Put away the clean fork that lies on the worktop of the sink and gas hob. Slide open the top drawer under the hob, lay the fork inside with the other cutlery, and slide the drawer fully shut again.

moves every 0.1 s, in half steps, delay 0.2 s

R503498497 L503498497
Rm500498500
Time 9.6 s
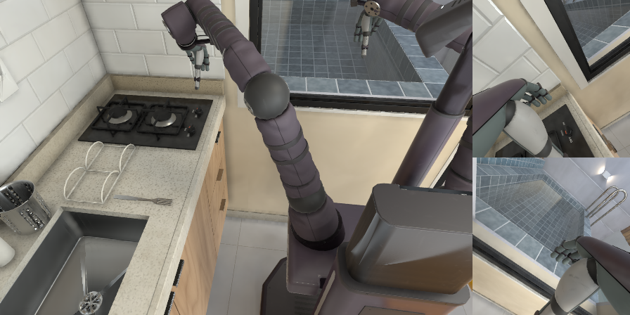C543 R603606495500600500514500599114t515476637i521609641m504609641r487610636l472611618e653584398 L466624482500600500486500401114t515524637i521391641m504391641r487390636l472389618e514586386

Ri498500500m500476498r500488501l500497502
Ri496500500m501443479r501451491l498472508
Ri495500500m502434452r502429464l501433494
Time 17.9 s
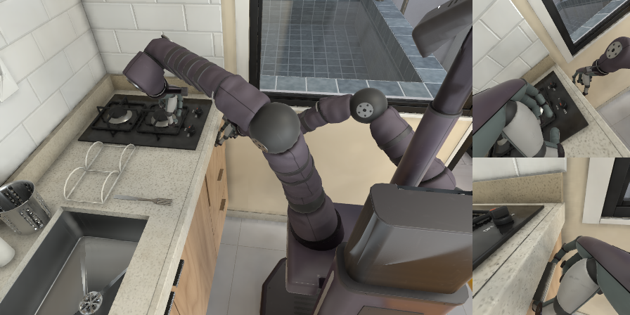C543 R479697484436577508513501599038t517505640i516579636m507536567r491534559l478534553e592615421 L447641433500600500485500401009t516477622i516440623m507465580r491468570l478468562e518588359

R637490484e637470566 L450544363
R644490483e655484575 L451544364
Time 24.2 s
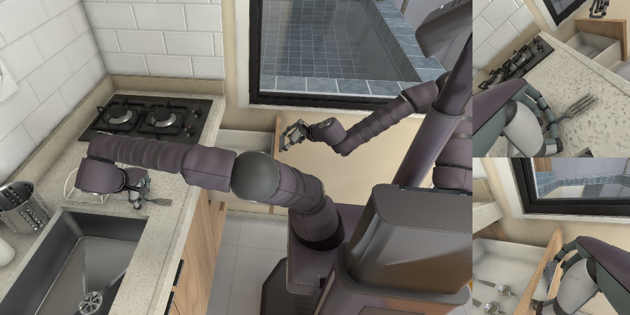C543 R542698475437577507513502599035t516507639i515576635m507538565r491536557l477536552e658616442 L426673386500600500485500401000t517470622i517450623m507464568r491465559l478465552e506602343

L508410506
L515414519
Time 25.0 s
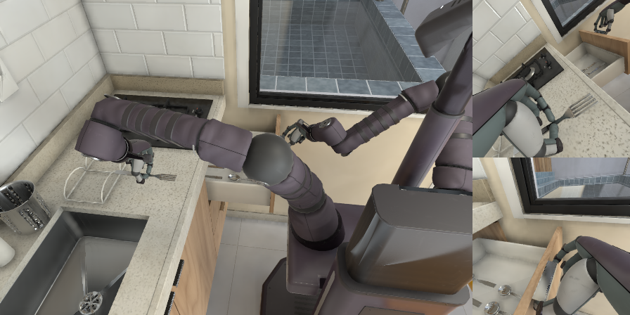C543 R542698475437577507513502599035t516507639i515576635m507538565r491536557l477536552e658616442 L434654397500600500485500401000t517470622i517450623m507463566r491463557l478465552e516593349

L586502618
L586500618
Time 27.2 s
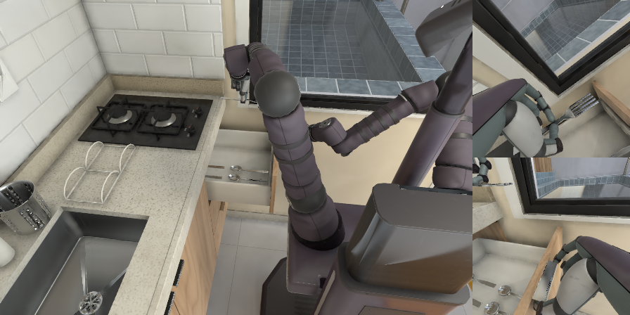C543 R542698475437577507513501599035t516506640i515575635m507538565r491536557l477536552e658616442 L506663499500600499486499401000t517470622i517450623m507463566r491463557l478465552e519584388

L503530497
hold
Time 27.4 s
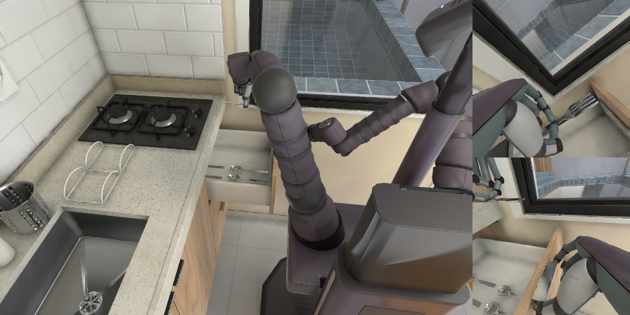C543 R542698475437577507513502599035t516507640i515575635m507538565r491536557l477536552e658616442 L507670501500600499486499401000t517470622i517450623m507463566r491463557l478465552e518584390

hold
hold
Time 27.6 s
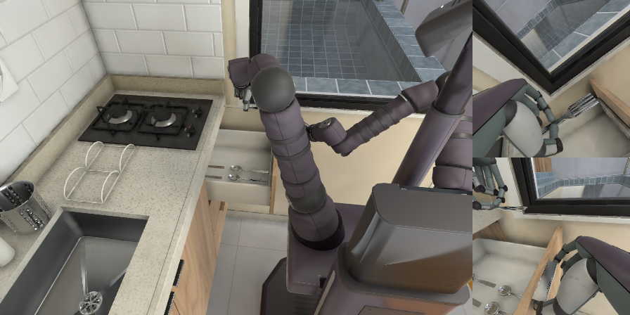C543 R542698475437577507513501599035t516507640i515576635m507538565r491536557l477536552e658616442 L507672500500600500486500401000t517470622i517450623m507463566r491463557l478465552e518584391

hold
L502498499
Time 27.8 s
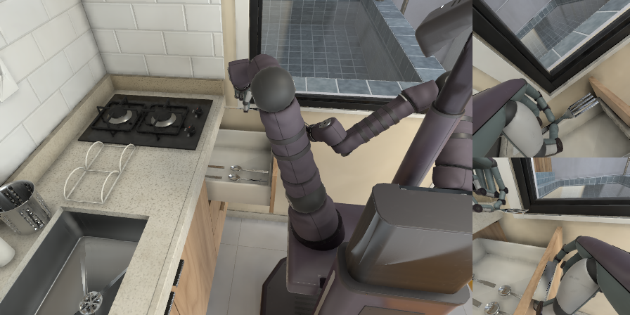C543 R542698475437577507513501599035t516507640i515576635m507538565r491536557l477536552e658616442 L507672500500600500486500401000t517470622i517450623m507463566r491463557l478465552e518584391

L502502499
L502512499
L502532499
L502562499
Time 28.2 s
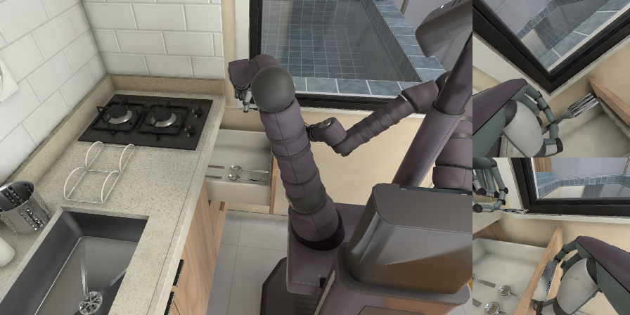C543 R542698475437577507513501599035t516507640i515576635m507538565r491536557l477536552e658616442 L507673500500600500486500401000t517470622i517450623m507463566r491463557l478465552e518584391

L502594499
L502620499
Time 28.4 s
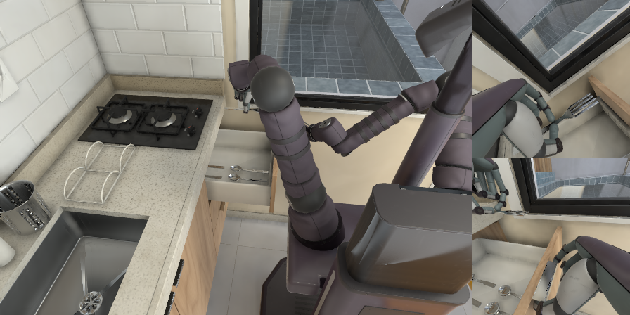C543 R542698475437577507513501599035t516507640i515576635m507538565r491536557l477536552e658616442 L507675501500600500486500401000t517470622i517450623m507463566r491463557l478465552e517585393

L502634496
L500642497
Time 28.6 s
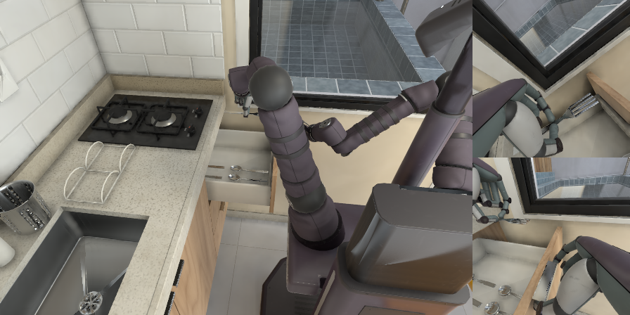C543 R542698475437577507513501599035t516507640i515576635m507538565r491536557l477536552e658616442 L507686501500600500486500401000t517470622i517450623m507463566r491463557l478465552e516586397

L502644496
L503644497
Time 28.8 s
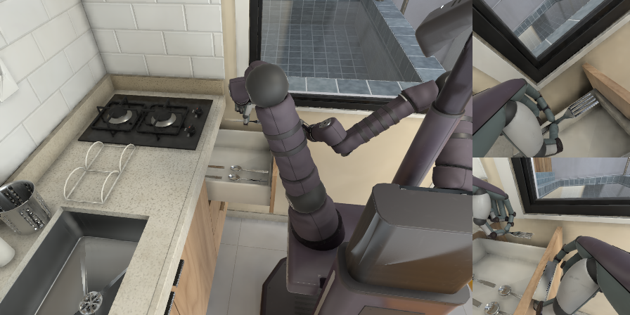C543 R542698475437577507513502599035t516507640i515575635m507538565r491536557l477536552e658616442 L507694501500600499486499401000t517470622i517450623m507463566r491463557l478465552e514587402

L505644496
L503642497
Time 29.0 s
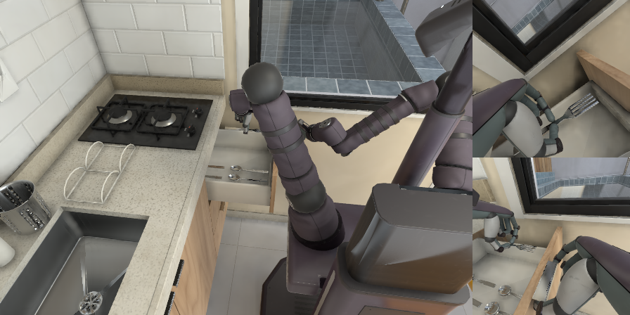C543 R542698475437577507513501599035t516507640i515576635m507538565r491536557l477536552e658616442 L507709501500600499486499401000t517470622i517450623m507463566r491463557l478465552e512590410

L500638497
L497626497
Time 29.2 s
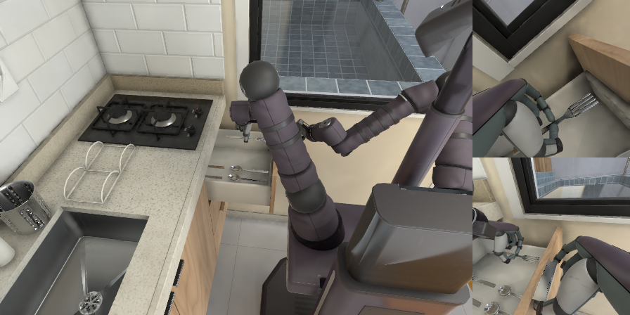C543 R542698475437577507513502599035t516507640i515576635m507538565r491536557l477536552e658616442 L507721501500600499486499401000t517470622i517450623m507463566r491463557l478465552e512594419

L499606498
L500578497
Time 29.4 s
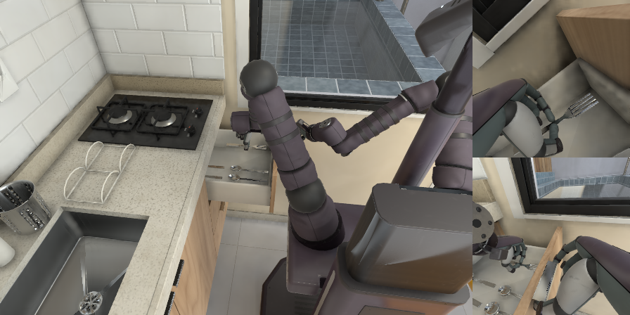C543 R542698475437577507513501599035t516507640i515575635m507538565r491536557l477536552e658616442 L507729501500600499486499401000t517470622i517450623m507463566r491463557l478465552e512598428

L502554499
L500536497
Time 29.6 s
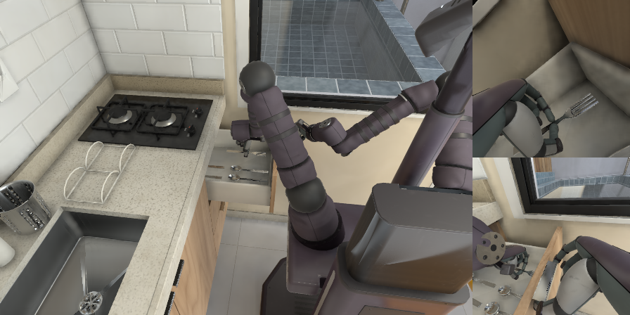C543 R542698475437577507513501599035t516507640i515575635m507538565r491536557l477536552e658616442 L507738501500600500486499401000t517470622i517450623m507463566r491463557l478465552e512603434

L500526497
hold
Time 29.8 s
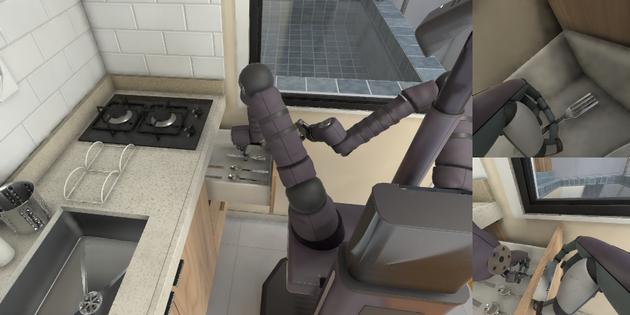C543 R542698475437577507513501599035t516507640i515575635m507538565r491536557l477536552e658616442 L507743501500600500486500401000t517470622i517450623m507463566r491463557l478465552e511605437

L502506499
hold
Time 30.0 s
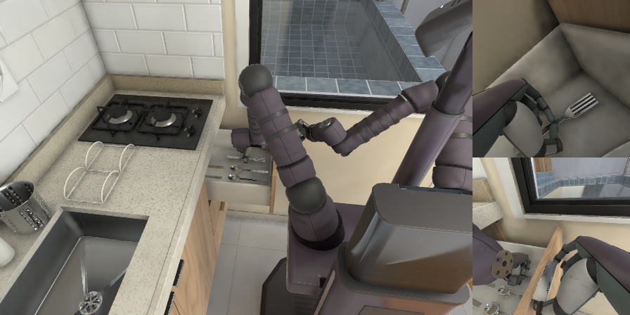C543 R542698475437577507513502599035t516507640i515575635m507538565r491536557l477536552e658616442 L507745500500600500486500401000t517470622i517450623m507463566r491463557l478465552e511606438

hold
L502498499t500496498i501505497m500499500
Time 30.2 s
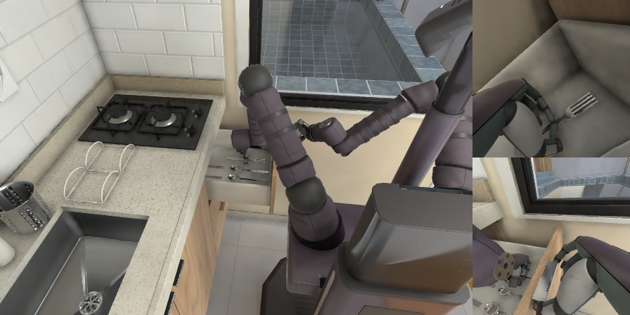C543 R542698475437577507513502599035t516507640i515576635m507538565r491536557l477536552e658616442 L507745501500600500486500401000t517470622i517450623m507463566r491463557l478465552e511606438

Lt500499500i500501500m500499500
L502496499t500502500i500498500m500501500
Lt500504500i500496500m500501500
Lt499507500i499491500m500501501r500501501l500501501
L502496499t500504500m500501507r500502506l500502505
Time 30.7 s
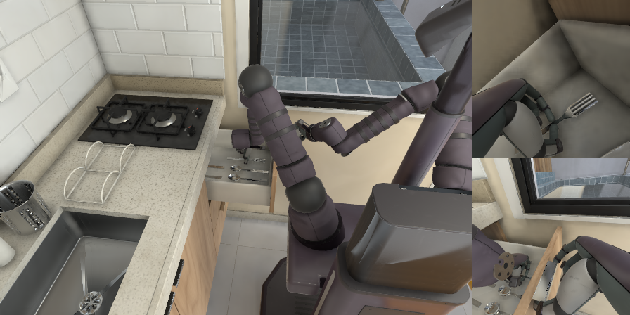C543 R542698475437577507513502599035t516507640i515575635m507538565r491536557l477536552e658616442 L507745501500600500486500401002t516473622i517447623m507464566r491463557l478465552e511606438

L502486499r500504508l500502505
L503470497m500501508r500503508l500502506
